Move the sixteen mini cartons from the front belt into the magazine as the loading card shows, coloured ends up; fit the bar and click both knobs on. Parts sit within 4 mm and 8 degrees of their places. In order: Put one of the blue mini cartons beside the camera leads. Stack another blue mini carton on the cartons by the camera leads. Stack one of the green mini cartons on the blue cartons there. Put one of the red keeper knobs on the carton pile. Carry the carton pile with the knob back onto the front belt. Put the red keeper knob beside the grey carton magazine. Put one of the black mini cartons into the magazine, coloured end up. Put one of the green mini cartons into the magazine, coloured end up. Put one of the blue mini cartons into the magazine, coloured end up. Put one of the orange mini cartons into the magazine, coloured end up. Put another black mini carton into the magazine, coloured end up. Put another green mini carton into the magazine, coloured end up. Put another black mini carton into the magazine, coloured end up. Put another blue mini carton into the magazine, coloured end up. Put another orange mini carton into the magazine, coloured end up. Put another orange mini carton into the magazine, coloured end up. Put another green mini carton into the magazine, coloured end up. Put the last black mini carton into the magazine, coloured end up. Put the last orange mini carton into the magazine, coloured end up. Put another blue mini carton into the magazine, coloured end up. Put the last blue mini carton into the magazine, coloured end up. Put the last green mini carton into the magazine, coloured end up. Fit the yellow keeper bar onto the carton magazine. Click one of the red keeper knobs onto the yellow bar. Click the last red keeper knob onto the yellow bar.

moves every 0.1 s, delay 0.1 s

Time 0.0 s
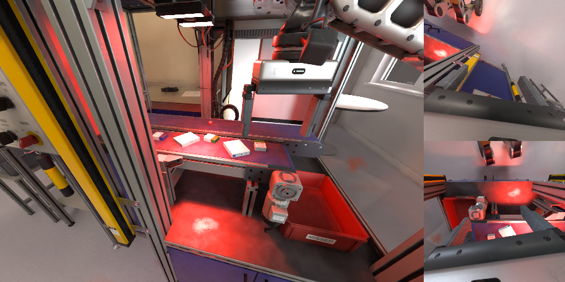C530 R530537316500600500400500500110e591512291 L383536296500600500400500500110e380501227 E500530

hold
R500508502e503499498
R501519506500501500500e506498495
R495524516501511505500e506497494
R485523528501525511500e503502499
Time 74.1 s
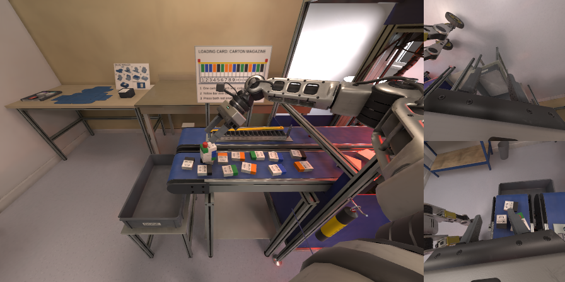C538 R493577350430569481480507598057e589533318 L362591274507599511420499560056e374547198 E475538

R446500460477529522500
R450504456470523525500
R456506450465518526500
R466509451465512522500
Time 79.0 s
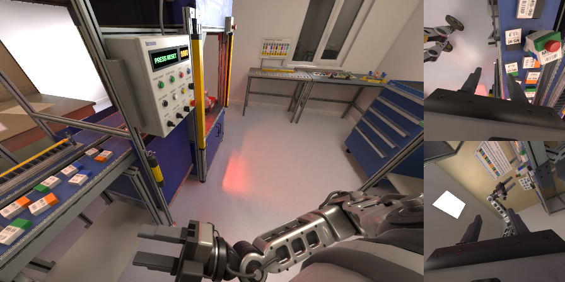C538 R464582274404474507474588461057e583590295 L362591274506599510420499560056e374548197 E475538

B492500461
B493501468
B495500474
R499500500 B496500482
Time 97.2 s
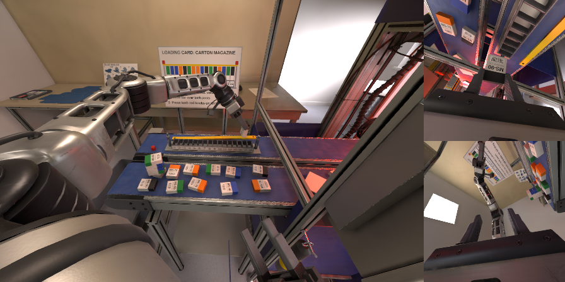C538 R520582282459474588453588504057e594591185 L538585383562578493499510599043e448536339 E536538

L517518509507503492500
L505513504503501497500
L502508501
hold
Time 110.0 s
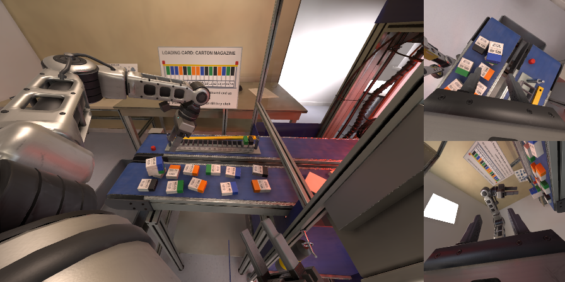C538 R520582282459474588453588504057e595591185 L457589354446582483469500595056e426525333 E536538

L478517491
L491514497
L498508499
hold
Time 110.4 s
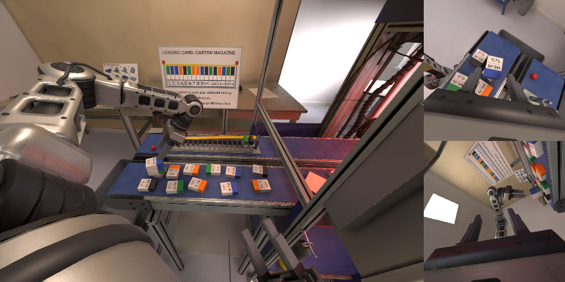C538 R520582282459474588453588504057e594591185 L449595351440577479467500595056e422528331 E536538

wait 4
L501499500
hold
L501500501
hold
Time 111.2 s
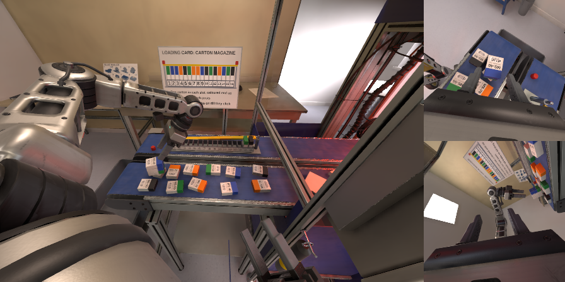C538 R520582282459474588453588504057e594591185 L449595351440577479468500595056e422528331 E536538

hold
L497507498
L494514497500501501500
L493518497
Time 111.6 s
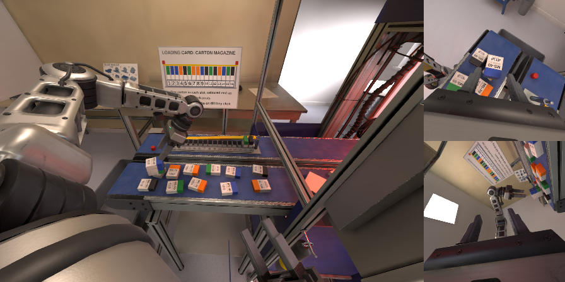C538 R520582282459474588453588504057e594591185 L449597351440577479468500595056e422529332 E536538

L493518498500501500500
L493516498
L495513498500501500500
L497508499
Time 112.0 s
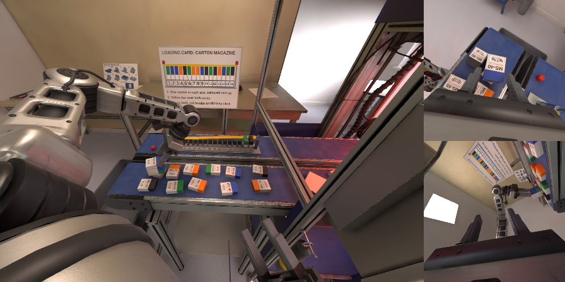C538 R520582282459474588453588504057e594591185 L446604350439576480469500595056e421531331 E536538

hold
hold
L500500500500500500484
hold
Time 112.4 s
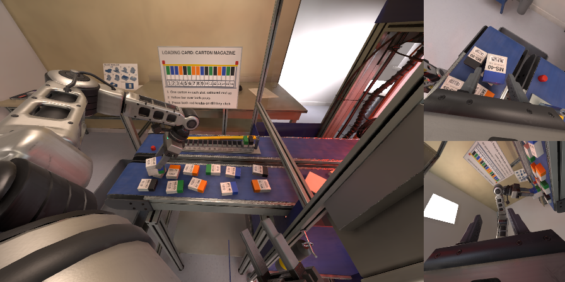C538 R520582282459474588453588504057e594591185 L445606349438576480470500595056e421532331 E536538

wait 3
L500500500500500500495
hold
hold
L500487500
L503475501500500498500e494490496
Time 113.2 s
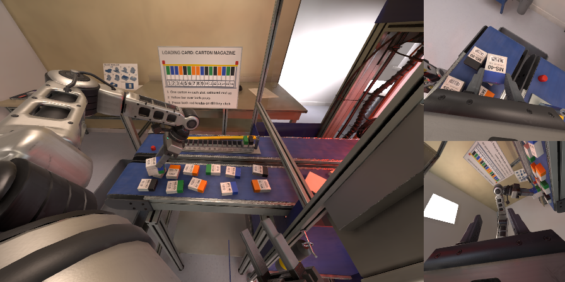C538 R520582282459474588453588504057e594591185 L445606349438576480470500595043e421532331 E536538

L517471507501502492500
L533476515501504485500
L548485522501506478500
L557493525502507473500
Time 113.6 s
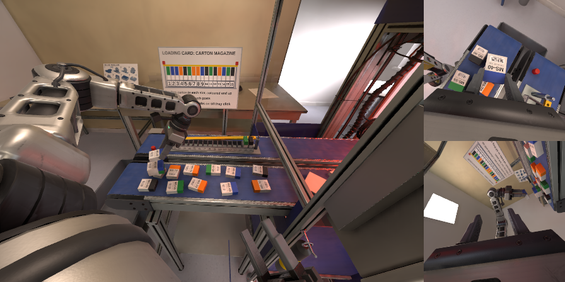C538 R520583282459474588453588504057e595591185 L452596352447583483472502596043e420528331 E536538

L561496526503507471500
L562496527503507470500e512497505
L562497527503506469500e512499505
L563496527504506467500e510504505
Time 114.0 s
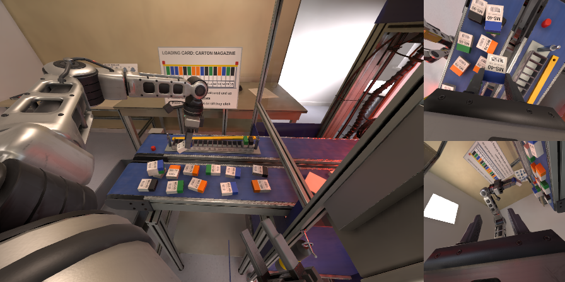C538 R520583282459474588453588504057e595591185 L477593363483598489485508598043e426527333 E536538

L563496527504506466500e509510505
L563495527504505466500e510513505
L564495527504504465500e513517506
L563495526504504464500e516521507
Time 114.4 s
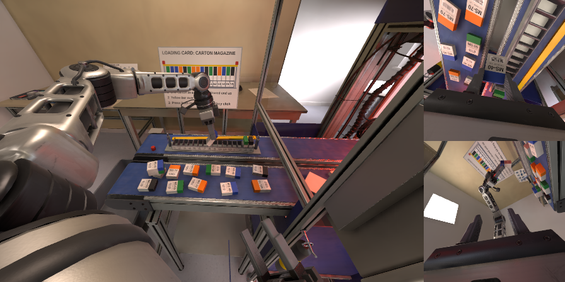C538 R520582282459474588453588504057e595591185 L504591375529595493497508600043e431530335 E536538

L560495525504503465500
L553497523504502468500
L535506515503500479500
L516515507502499490500
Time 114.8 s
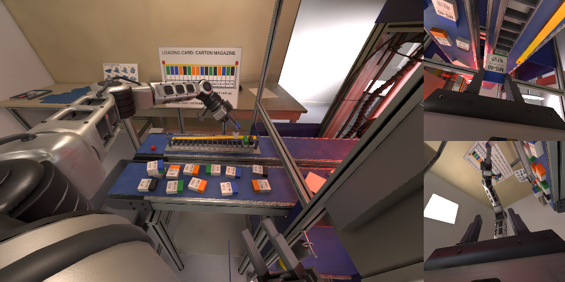C538 R520582282459474588453588504057e594591185 L529588385571571495505502600043e439540338 E536538

L505512502
hold
hold
hold
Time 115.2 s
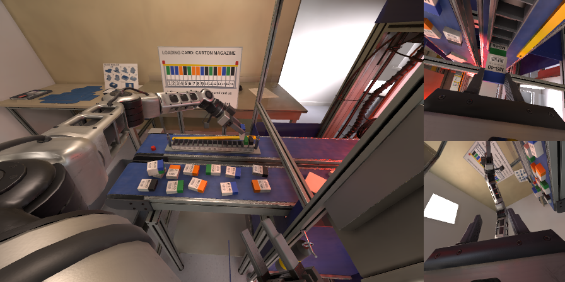C538 R520582282459474588453588504057e594591185 L533592387577564497505500600043e441545338 E536538

hold
L499511500
L499521500
L500525501
L500523501
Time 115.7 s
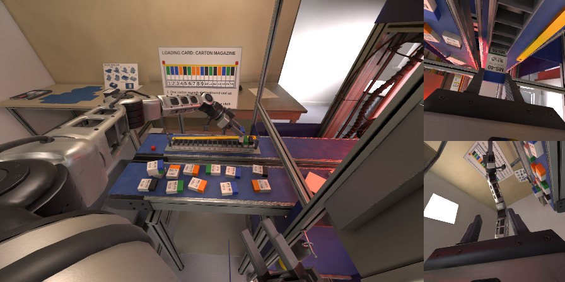C538 R520582282459474588453588504057e594591185 L533597387576564496505500600043e442547338 E536538

L500521500e506507500
L500518500
L500515500
L500513500
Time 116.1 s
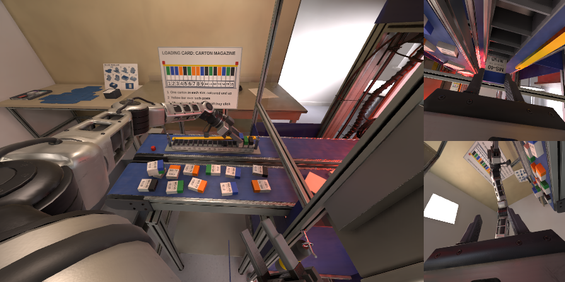C538 R520583282459474588453588504057e594591185 L533606387576564496505500600043e444551338 E536538

L500508500
hold
hold
L500501500500501500515
